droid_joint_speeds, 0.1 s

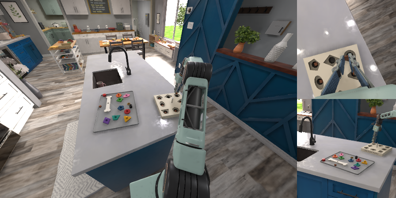R joints 31 53 1 57 6 60 -29, 643 -340 93, 21 -1 -98, -8 -100 0, 16. Torso joints 405. Base. Head -16 41. Camera 1 112 630, 73 -20 -65, -27 -96 0

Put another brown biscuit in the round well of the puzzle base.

[0.03, 0.06, -0.01, -0.02, -0.01, -0.03, -0.04, 0.90, 0.000, 0.000, 0.000, 0.00, 0.00, 0.00]
